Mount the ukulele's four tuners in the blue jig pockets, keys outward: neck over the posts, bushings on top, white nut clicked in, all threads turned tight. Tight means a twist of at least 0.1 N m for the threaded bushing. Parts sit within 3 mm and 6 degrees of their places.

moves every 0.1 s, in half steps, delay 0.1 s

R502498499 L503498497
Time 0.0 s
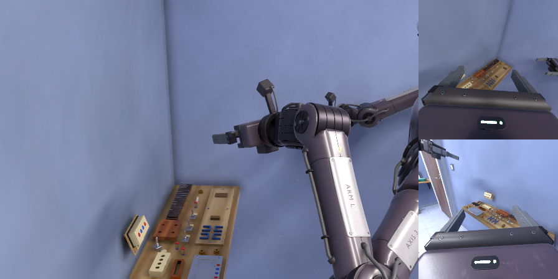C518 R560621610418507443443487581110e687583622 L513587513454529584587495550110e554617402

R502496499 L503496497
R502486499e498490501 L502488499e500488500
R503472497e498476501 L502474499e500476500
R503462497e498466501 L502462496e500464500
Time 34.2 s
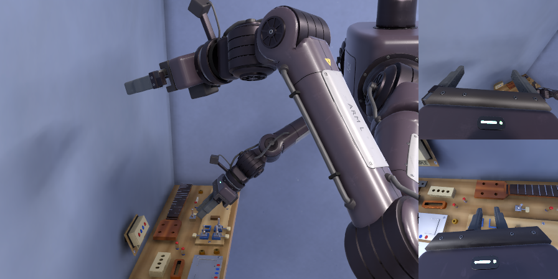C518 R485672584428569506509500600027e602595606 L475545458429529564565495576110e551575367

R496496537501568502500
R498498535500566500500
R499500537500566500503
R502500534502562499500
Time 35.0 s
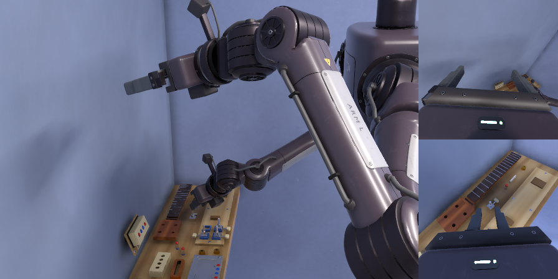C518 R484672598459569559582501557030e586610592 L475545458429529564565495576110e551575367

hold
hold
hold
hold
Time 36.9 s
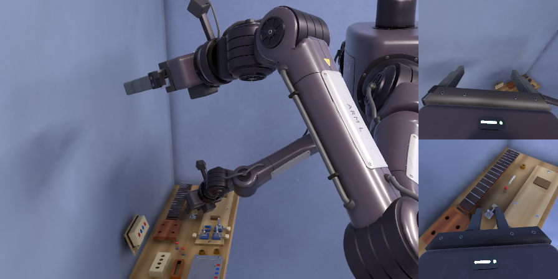C518 R479680605461569561584499554030e583613588 L475545458429529564565495576110e551575367

hold
hold
R501498502
R503498503500500500470
hold
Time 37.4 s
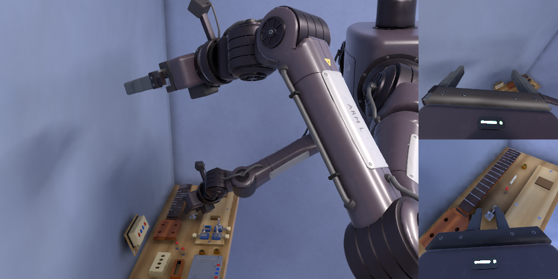C518 R479681606461569561584499554030e583613588 L475545458429529564565495576110e551575367

hold
hold
hold
hold
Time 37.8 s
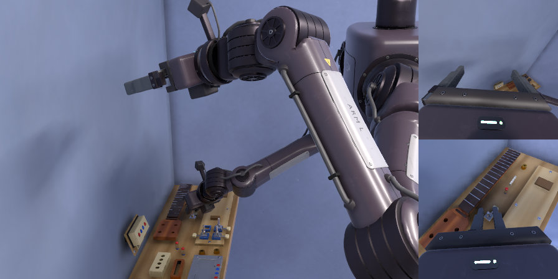C518 R479681606461569561584499554006e583613588 L475545458429529564565495576110e551575367

hold
hold
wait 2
R502486499
R503474497500496500500
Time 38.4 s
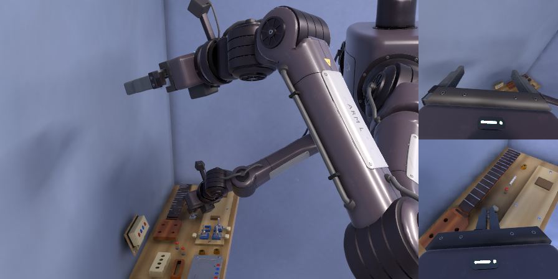C518 R479680606461569561584499554005e583613588 L475545458429529564565495576110e551575367

R505476491502478499500
R508484481505460496500
R508488475507446492500e548480528
R509490470507438492500
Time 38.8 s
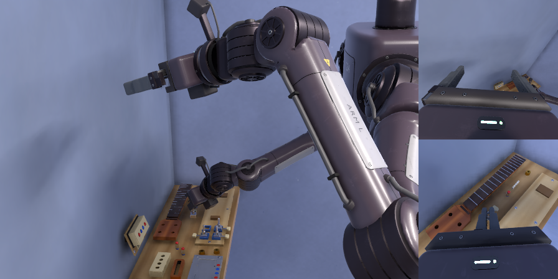C518 R480676603451569553571496570005e591609594 L475545458429529564565495576110e551575367

R512492467507434492500
R512494467505434491500
R514494466507434489500
R515494465507434489500
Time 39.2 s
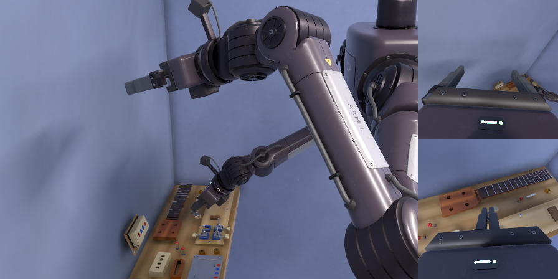C518 R482674596435571528529488595005e599599603 L475545458429529564565495576110e551575367

R515494465505434491500
R516492466505434491500
R519492466507434492500e492462525
R520494468507436492500e487472519
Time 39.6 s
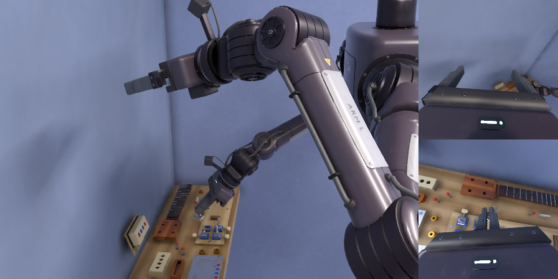C518 R485673589434575499478483596005e598589610 L475545458429529564565495576110e551575367

R519496472507444492500e482482512
R514498479505458493500
R508508488502476496500
R503516495
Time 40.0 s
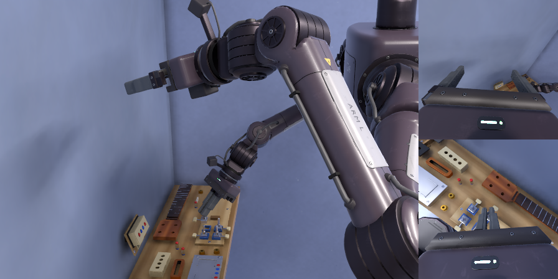C518 R488673583442579478444481581005e595586612 L475545458429529564565495576110e551575367

R502512499500498500500
hold
hold
hold
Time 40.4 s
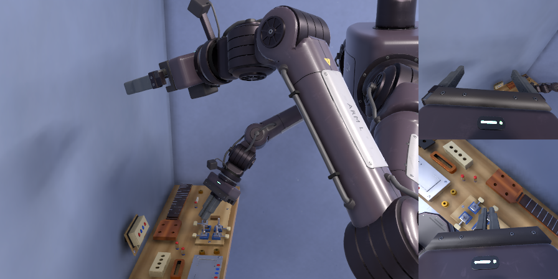C518 R488675583443579477442481579005e595587612 L475545458429529564565495576110e551575367

R503506500
R503512500
R502510496496502501500
R501504492491502502500
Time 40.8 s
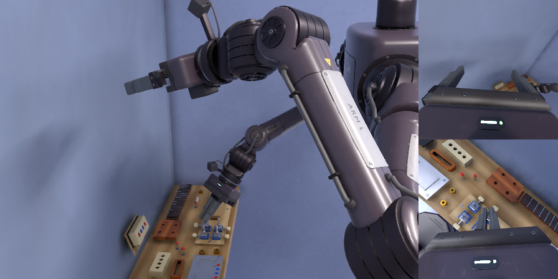C518 R488677583443578476443482580005e595588611 L475545458429529564565495576110e551575367

R503502497486500501500
R504500502480498504500
R505500503477500503500
R505500503478500502500
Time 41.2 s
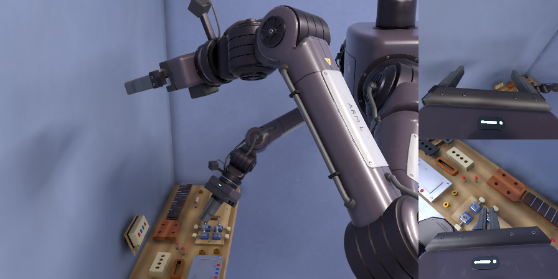C518 R489678583441573466443492582005e595589611 L475545458429529564565495576110e551575367

R507498502484500503500
R508498504490502503500
R511500501
R511500501499500498500
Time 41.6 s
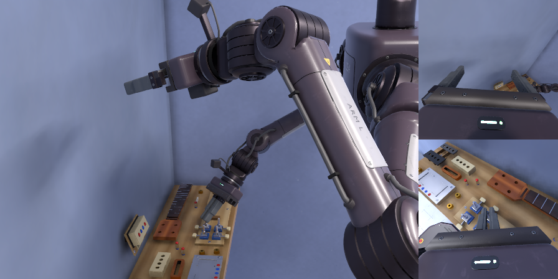C518 R489678584439569460443498582005e596589610 L475545458429529564565495576110e551575367

R510502500
R507504499
hold
hold
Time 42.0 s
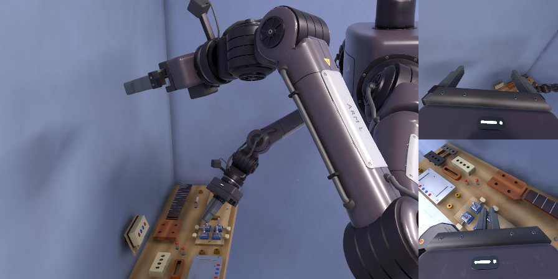C518 R489678584440569459443499582005e596590610 L475545458429529564565495576110e551575367

hold
R502498499500500500500
hold
R503498500
hold
R503498500500500500517
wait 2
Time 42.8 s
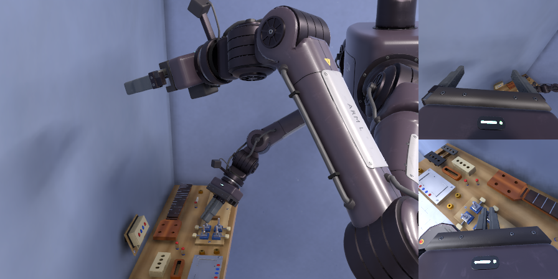C518 R489678584440568459443499582007e596590610 L475545458429529564565495576110e551575367

hold
hold
R504490499502500499500
R506482501
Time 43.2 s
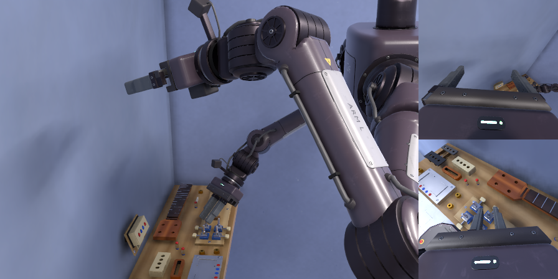C518 R490677584440569459443499582022e596589611 L475545458429529564565495576110e551575367

R503472503499506498500
R497466505499514498505
R489474514496530498500
R480488524495548497508
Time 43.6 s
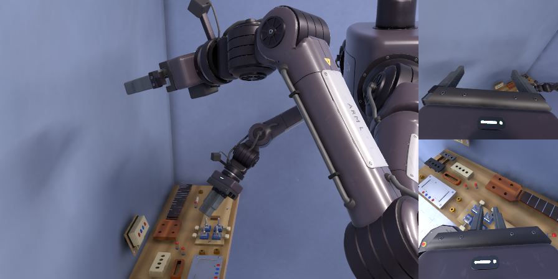C518 R489672586437569466453501588022e599586612 L475545458429529564565495576110e551575367

R473496527492558496500
R473496530492560496510
R473496530492562496500
R476498530493562495504
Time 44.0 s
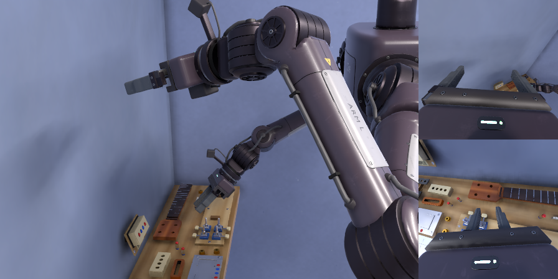C518 R482671592429570492497508600034e601591609 L475545458429529564565495576110e551575367

R478498530493562495500e491550466
R478496530492562496504e484552461
R480496529491562495500e474552459
R481498531492560493504
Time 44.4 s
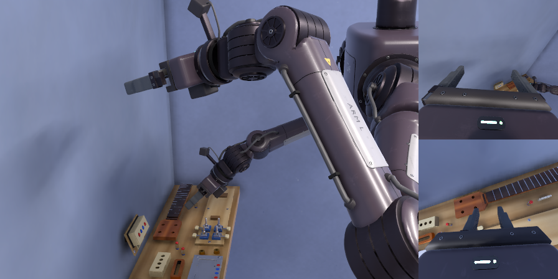C518 R477671599435573520543514589042e598602601 L475545458429529564565495576110e551575367

R481498531493560495500
R483498529493562495503
R483498527493562495500
R485498525493562495504
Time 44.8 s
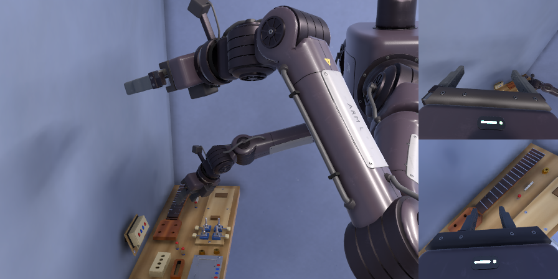C518 R473671606453578542579516559049e587610592 L475545458429529564565495576110e551575367

R486498527493562495500
R486498527493562495503
R486498524492560496500
R486498521492560496500
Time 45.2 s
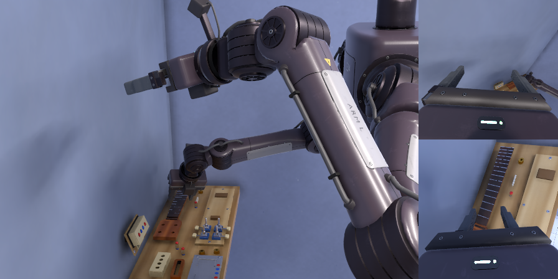C518 R469671611479582554598515516056e571613584 L475545458429529564565495576110e551575367

R490506516493548495500
R494518512495534497500
R499524508499520498500
R503524503500508500503
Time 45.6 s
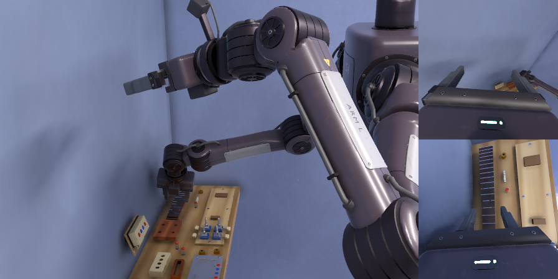C518 R467675614497584554599512488056e558610579 L475545458429529564565495576110e551575367

R503514500
R503504500
hold
hold
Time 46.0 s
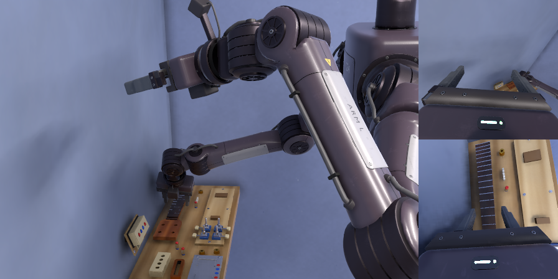C518 R467677614497584554598512487059e557610578 L475545458429529564565495576110e551575367

hold
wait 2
R503510503
R501522507
R496530508
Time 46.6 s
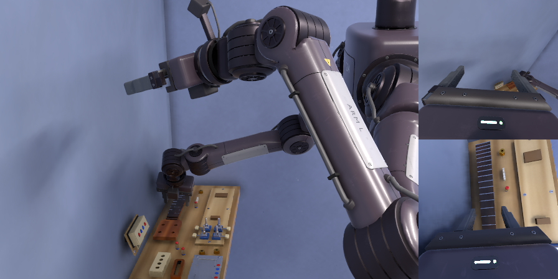C518 R467679615497584554598512487059e556610578 L475545458429529564565495576110e551575367

R498532510
R500526510
R501516507
R503506503
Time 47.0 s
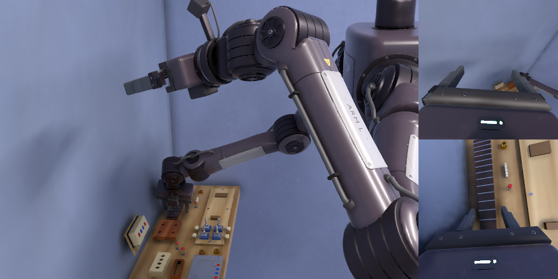C518 R466685617497584554598512487059e553609576 L475545458429529564565495576110e551575367

hold
R503498500501498502460
R503498500500498500460
R503500500500500500460
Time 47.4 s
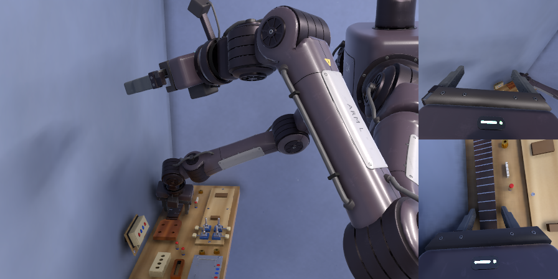C518 R466686617496584554599512488059e553609576 L475545458429529564565495576110e551575367

R503498500498500501460
R503498500500500500460
hold
R503498500
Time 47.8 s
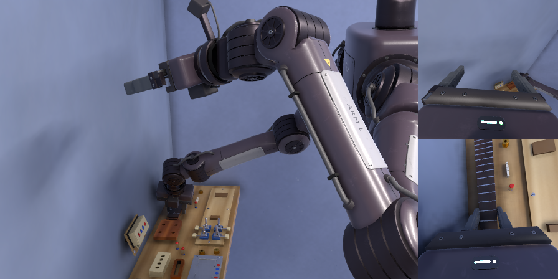C518 R466686617496584554599512488039e553609576 L475545458429529564565495576110e551575367

hold
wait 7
R504486499
R504472499
R506462501
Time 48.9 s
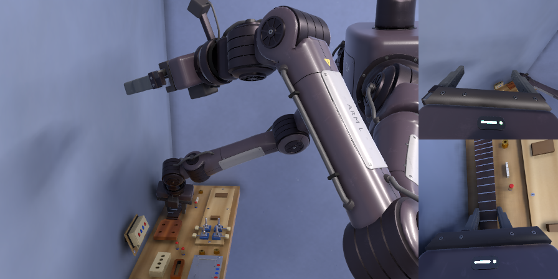C518 R466684617496584554599512488039e555609577 L475545458429529564565495576110e551575367

R510458500
R520462499
R532470495
R549478494
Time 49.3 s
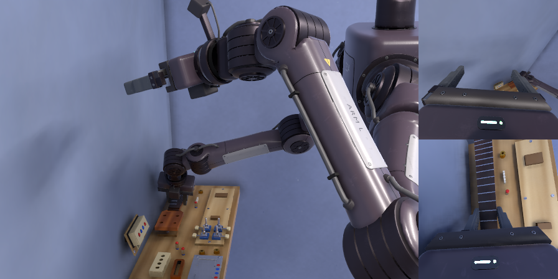C518 R469676616496584554599512488039e561611581 L475545458429529564565495576110e551575367

R563484492
R570488495
R572490493
R571492492
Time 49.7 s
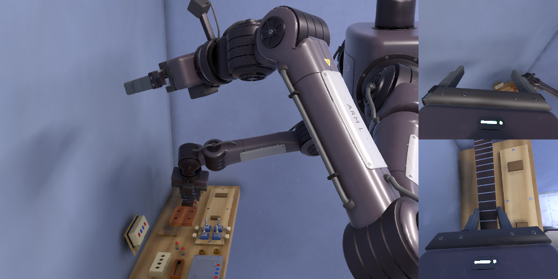C518 R482673615496584554599512488039e577614584 L475545458429529564565495576110e551575367

R571492492
R565494491
R555496494
R533506496
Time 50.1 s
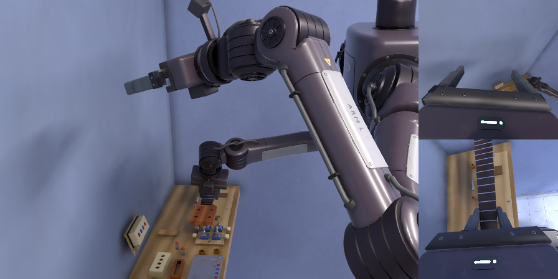C518 R497672613496584554599512488039e590615586 L475545458429529564565495576110e551575367

R514516499
R503512500
hold
hold
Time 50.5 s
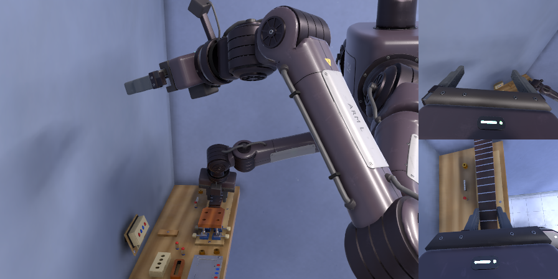C518 R499674613496584554599512488039e591615586 L475545458429529564565495576110e551575367

hold
R503504500
R502510499
R500514497
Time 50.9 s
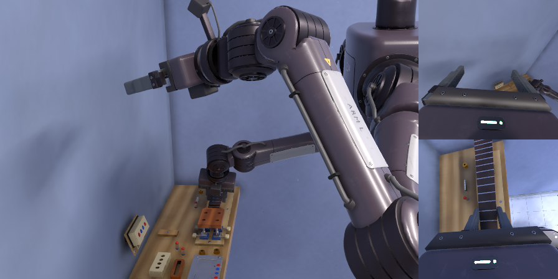C518 R500675613496584554599512488039e591615586 L475545458429529564565495576110e551575367

R500516500
R503518500
R503516500e494504492
R502514499e492504491
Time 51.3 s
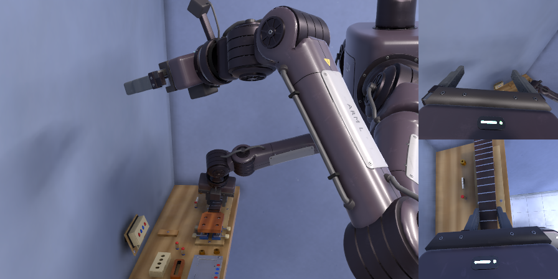C518 R499679613496584554599512488039e590615585 L475545458429529564565495576110e551575367

R503512497e493502495
R502512499e493502498
R503510500e493502498
R503504500
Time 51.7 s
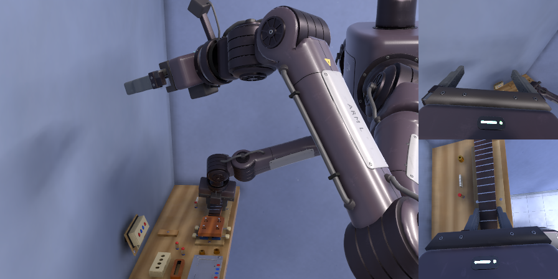C518 R499682613496584554599512488039e590616585 L475545458429529564565495576110e551575367

hold
hold
R503500500500500500515
hold
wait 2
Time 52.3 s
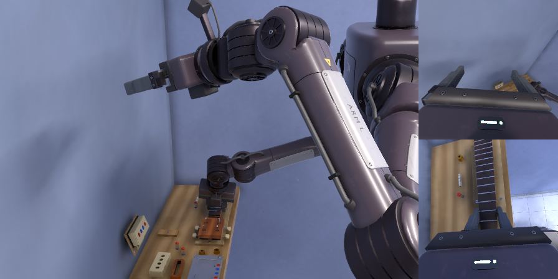C518 R499683613496584554599512488051e590616585 L475545458429529564565495576110e551575367

hold
hold
R502492499
R502480499
R503466500
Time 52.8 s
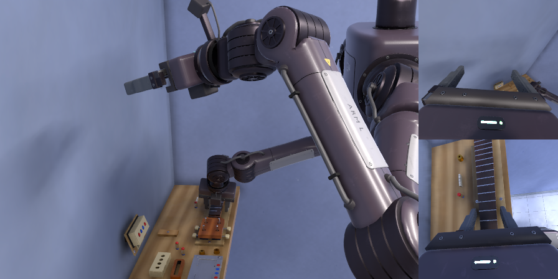C518 R499681612496584554599512488054e590616585 L475545458429529564565495576110e551575367

R503454497501496502500
R501454486503486500497
R502466470506472501500
R503480453508458504500
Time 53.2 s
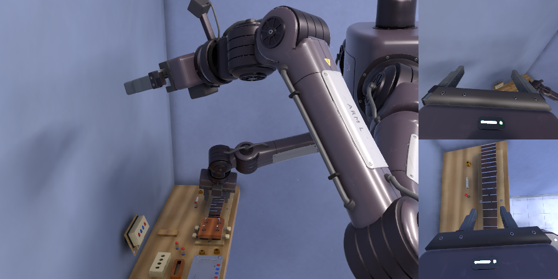C518 R499672609490583555599513499054e594613588 L475545458429529564565495576110e551575367

R502490442511446504500
R501498432511438504500
R502500429511436504494e511448555
R502502426511438504491
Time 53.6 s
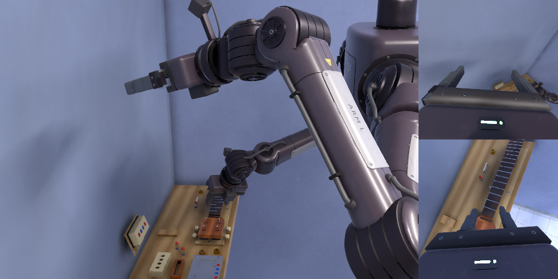C518 R499671595463577552589514543045e600603600 L475545458429529564565495576110e551575367

R504502425511438504500
R505500427510438502496
R508500424510436502500
R508502421511436504497
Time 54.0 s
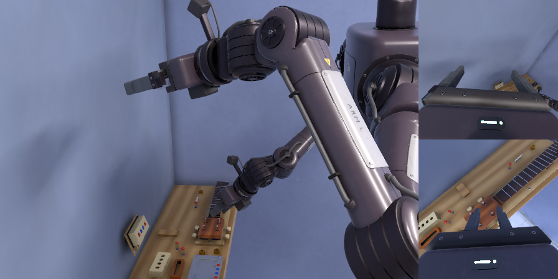C518 R500671578440573534559510580038e596592609 L475545458429529564565495576110e551575367

R507502422511438504500
R507500422511438504497
R509500423511438504500
R508508434508446504500
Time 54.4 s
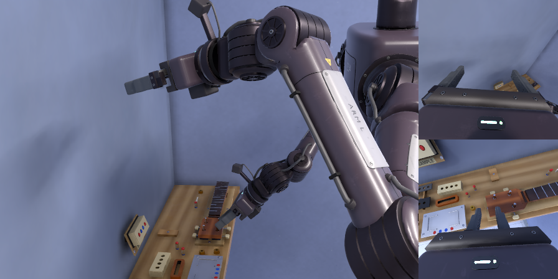C518 R501672561428569509515503599032e595589611 L475545458429529564565495576110e551575367

R508522452507462502500
R507530474504478502500
R506530488501490502500
R502522496
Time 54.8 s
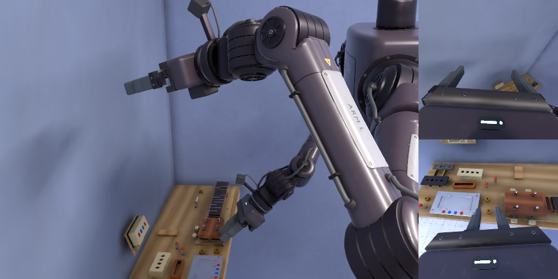C518 R502677554426567497495500600032e595591610 L475545458429529564565495576110e551575367

hold
hold
hold
R497508503
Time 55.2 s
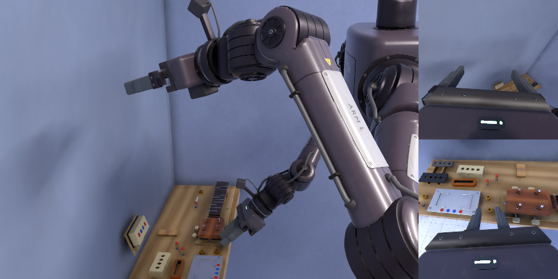C518 R502679554426567497495500600032e594592609 L475545458429529564565495576110e551575367

R488518504499500498500
R481524502
R480524501
R486522501
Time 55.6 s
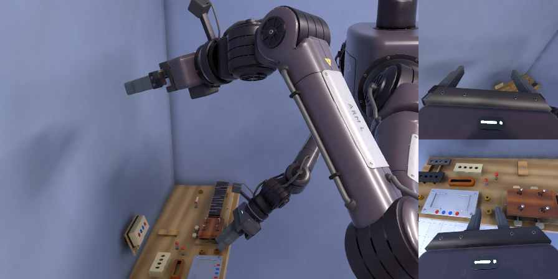C518 R498684555427568496495500600032e592595607 L475545458429529564565495576110e551575367

R493514501
R497506500
hold
hold
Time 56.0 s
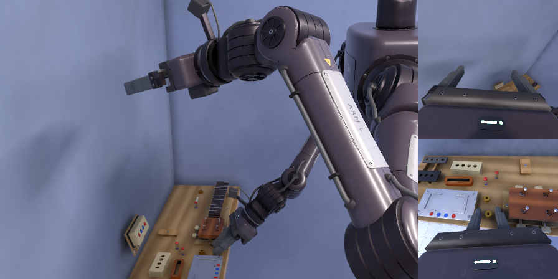C518 R497686555427568496495500600032e592597606 L475545458429529564565495576110e551575367

R503500500500500500468
hold
hold
hold
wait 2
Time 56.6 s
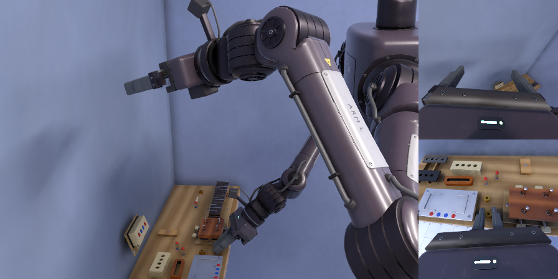C518 R497686555427568496495500600014e592597606 L475545458429529564565495576110e551575367

R501498502
hold
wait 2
R502486499
R503472500
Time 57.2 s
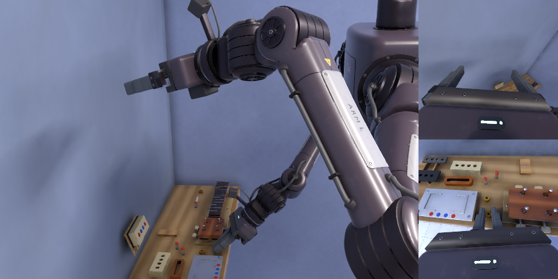C518 R497685555427568496495500600014e592596606 L475545458429529564565495576110e551575367

R506460511
R510452525
R520450553
R528454575
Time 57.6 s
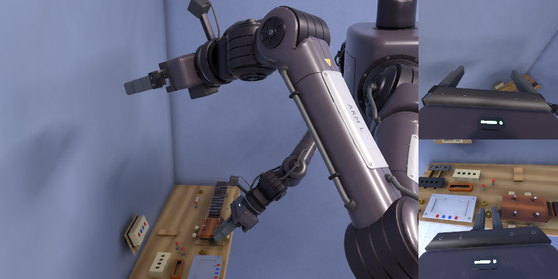C518 R499675561427568497495500600014e594587612 L475545458429529564565495576110e551575367

R528464573
R521476555
R511494530
R505510509
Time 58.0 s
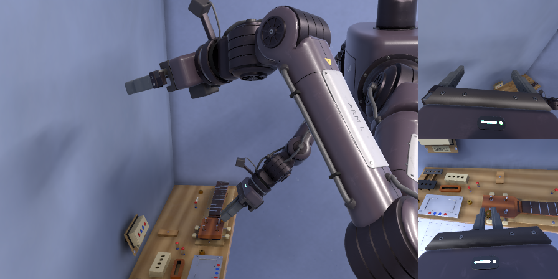C518 R503670573427568496495500600014e597574617 L475545458429529564565495576110e551575367

R502512499
R502504499
hold
hold
R493500498
